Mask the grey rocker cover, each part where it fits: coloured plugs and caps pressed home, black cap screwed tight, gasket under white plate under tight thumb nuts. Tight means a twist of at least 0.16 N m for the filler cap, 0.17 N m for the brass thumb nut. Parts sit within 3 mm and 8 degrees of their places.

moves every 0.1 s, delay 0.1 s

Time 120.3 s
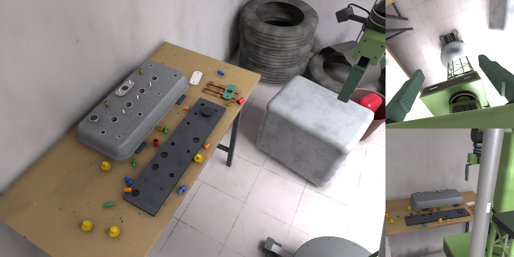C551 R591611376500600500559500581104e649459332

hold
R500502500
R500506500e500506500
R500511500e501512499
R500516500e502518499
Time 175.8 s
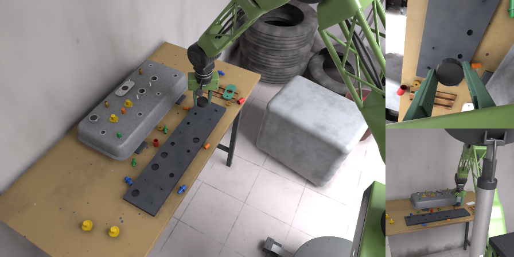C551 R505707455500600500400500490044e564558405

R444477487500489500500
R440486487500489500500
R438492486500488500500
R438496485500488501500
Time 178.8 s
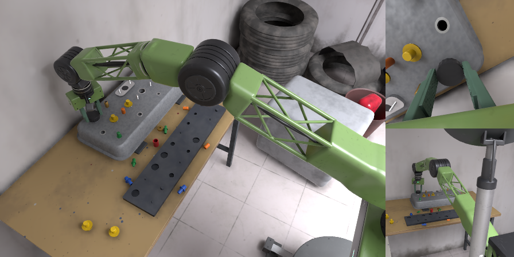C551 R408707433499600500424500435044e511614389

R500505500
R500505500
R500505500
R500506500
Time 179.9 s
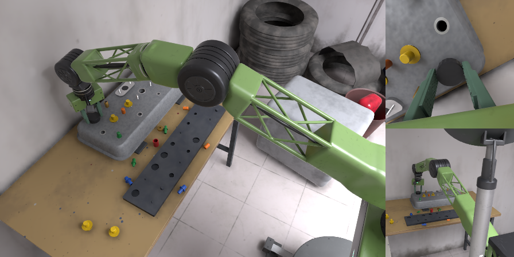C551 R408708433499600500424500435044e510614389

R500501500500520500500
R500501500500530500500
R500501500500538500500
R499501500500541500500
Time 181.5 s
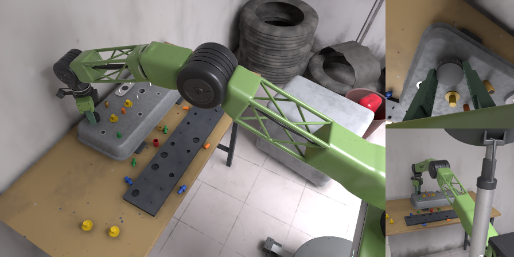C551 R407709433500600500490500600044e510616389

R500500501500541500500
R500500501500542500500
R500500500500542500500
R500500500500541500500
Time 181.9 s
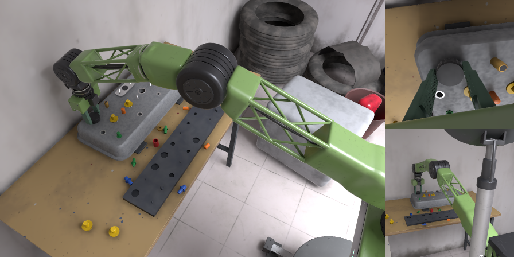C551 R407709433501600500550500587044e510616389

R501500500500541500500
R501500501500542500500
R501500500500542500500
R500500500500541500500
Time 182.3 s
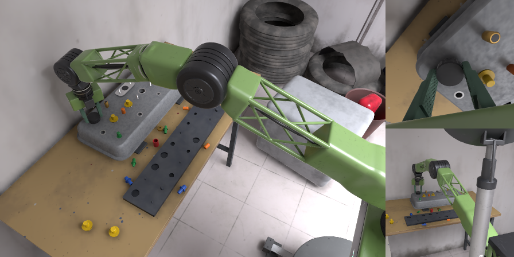C551 R407709434500600500591500542044e510616390

R500500500500541500500
R500500500500541500500
R500500500500542500500
R500500500500542500500
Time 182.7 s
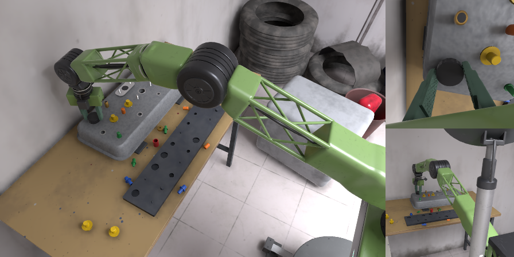C551 R408709434500600499599500483044e510616390

R500500500500541500500
R500500500500541500500
R500500500500542500500
R500500500500542500500
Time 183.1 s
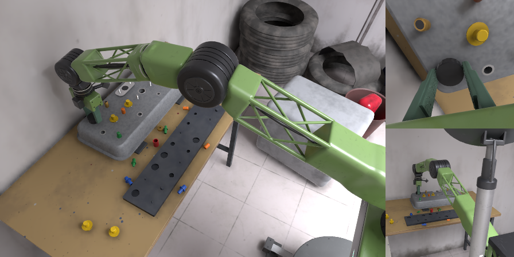C551 R408709434500600499570500429044e510615390

R500500500500541500500
R500500500500541500500
R500500500500540500500
R500500500500534500500
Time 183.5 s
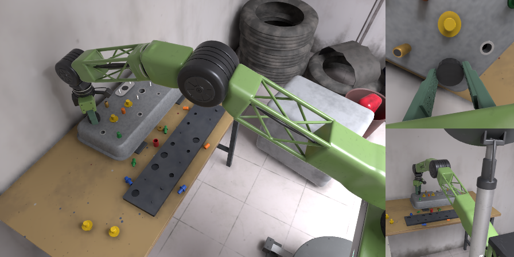C551 R408709433500600499517500401044e510615390

R500500500500526500500
R500500500500514500500
hold
hold
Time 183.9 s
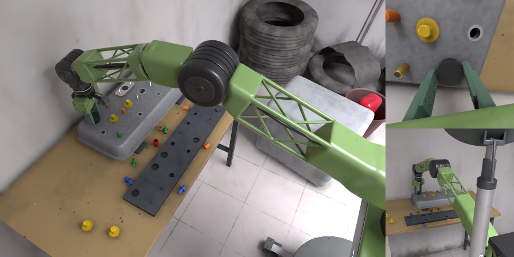C551 R408709433500600500486500401044e510614389

R500500501500491500510
R500500501500480500500
R500500501500470500500
R500500500500463500500
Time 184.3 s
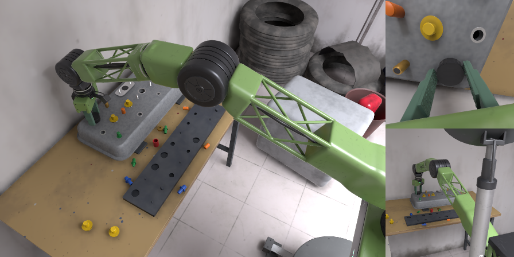C551 R408709434500600500505500400055e510615390

R499500500500459500500
R499500500500459500500
R499500500500459500500
R500500500500459500500
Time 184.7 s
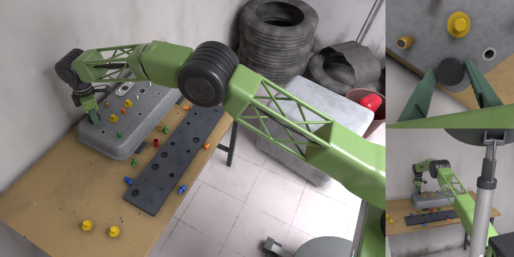C551 R408709434500600499560500420055e510615390

R500500501500458500500
R499500501500458500500
R499500500500459500500
R499500499500459500500
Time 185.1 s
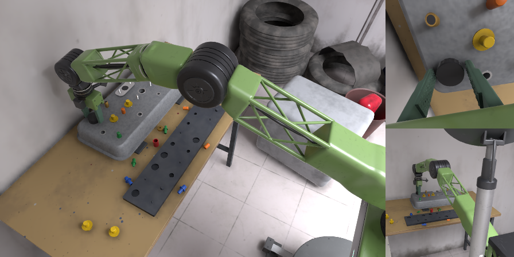C551 R407709434500600500595500470055e510616390

R500499500500459500500
R500500500500459500500
R500500500500459500500
R499500500500459500500
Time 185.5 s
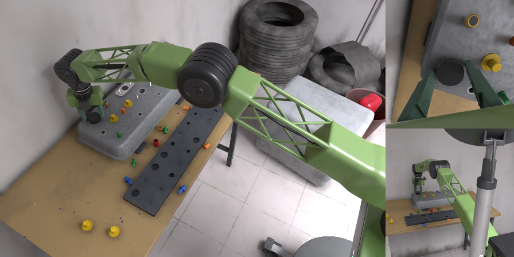C551 R407709434500600500595500530055e510616390

R499500500500458500500
R500500499500458500500
R500500499500459500500
R500499500500459500500
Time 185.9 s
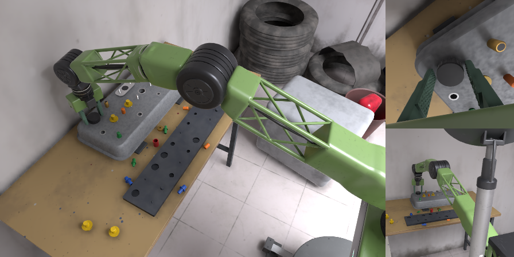C551 R407709433500600500560500580055e510616389

R500500500500459500500
R500500499500459500500
R500500499500459500500
R500500499500459500500
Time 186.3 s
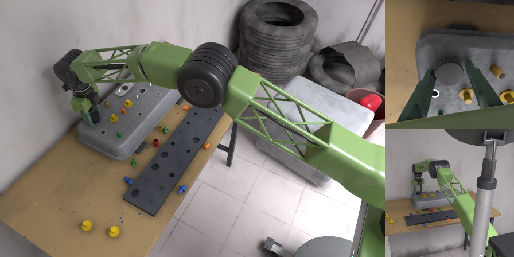C551 R407709433500600500504500600055e510616389

R500500500500458500500
R500500500500460500480
R500501500500467500500
R500500500500475500500
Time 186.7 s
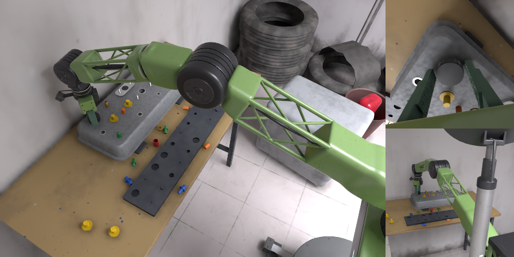C551 R407709433500600500447500585046e510616389

R500499500500486500500
R500499500500496500500
R500499500500508500500
R500499500500519500500
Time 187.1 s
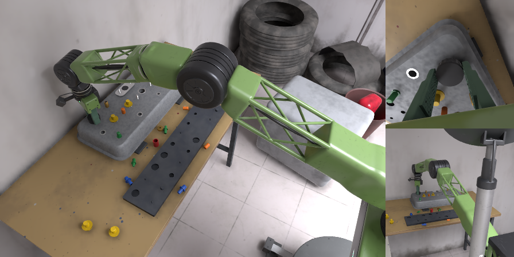C551 R407709433500600500435500576044e510616389

R500499500500530500500
R500499500500538500500
R500499500500541500500
R500499500500541500500
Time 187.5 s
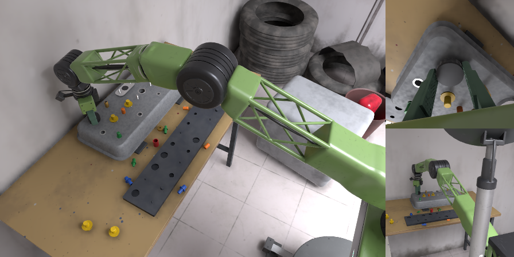C551 R407709433500600500476500597044e510616389

R500499501500542500500
R500499501500542500500
R500499500500541500500
R500499500500541500500
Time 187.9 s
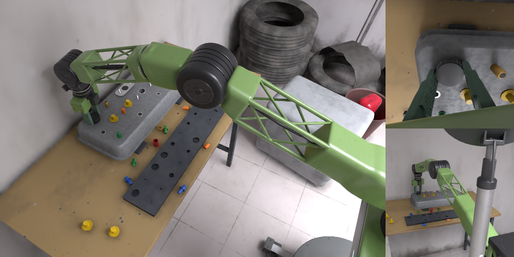C551 R407709433500600500536500593044e510616389

R500499500500542500500
R500499500500542500500
R500499500500541500500
R500499500500541500500
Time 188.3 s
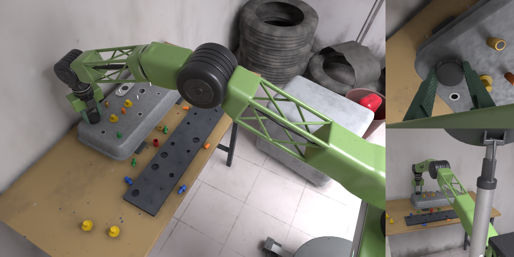C551 R407709434500600500583500555044e510616390

R500499500500541500500
R500499500500541500500
R500499500500542500500
R500499500500542500500
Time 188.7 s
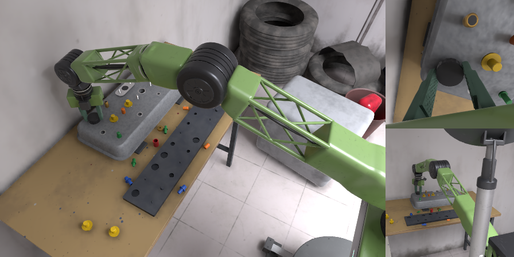C551 R408710434500600500600500498044e510616390

R500499500500541500500
R500499500500541500500
R500499500500542500500
R500499499500542500500
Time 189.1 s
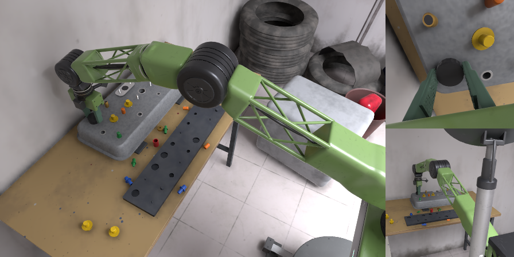C551 R408710434500600500580500440044e510616390

R500499499500541500500
R500499499500541500500
R500499500500541500500
R500499500500540500500
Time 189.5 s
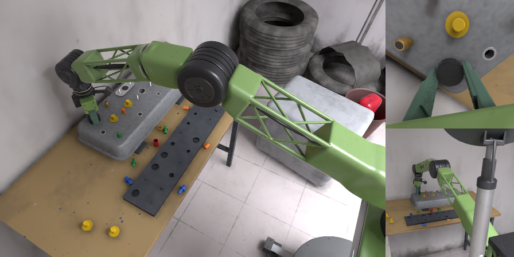C551 R408710433500600500531500405044e510615390

R500499500500534500500
R500499500500526500500
R500499500500514500500
hold
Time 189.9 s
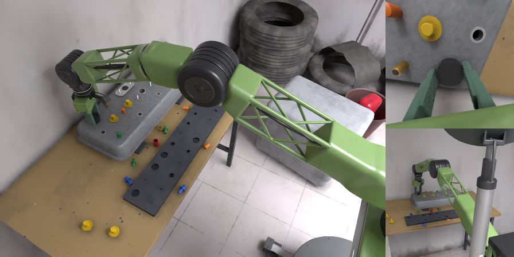C551 R408710433500600500487500401044e510615389

hold
R500499500500491500510
R500499500500480500500
R500499500500470500500
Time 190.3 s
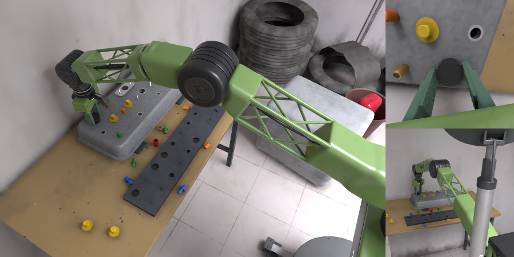C551 R408709433500600500495500400050e510615389

R500500501500463500500
R500500501500459500500
R500500501500459500500
R499501500500459500500
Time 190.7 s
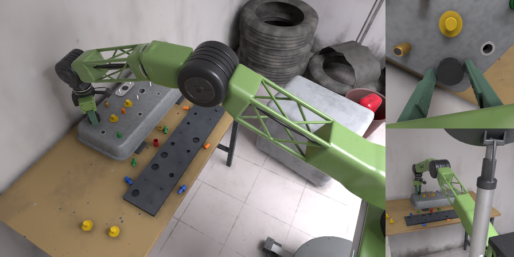C551 R408709434500600500548500412054e510615390

R499500500500459500500
R499500500500458500500
R500499500500458500500
R499500500500459500500
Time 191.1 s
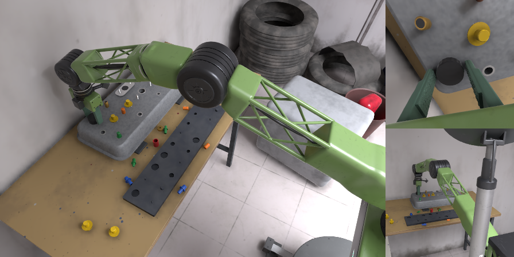C551 R408709434500600500590500456054e510616390

R499500500500459500500
R499500500500459500500
R500499500500459500500
R500499500500459500500
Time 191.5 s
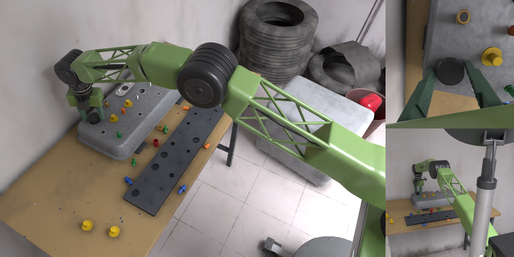C551 R407709434500600500599500515054e510616390

R500500500500458500500
R499500500500458500500
R499500499500459500500
R500500499500459500500
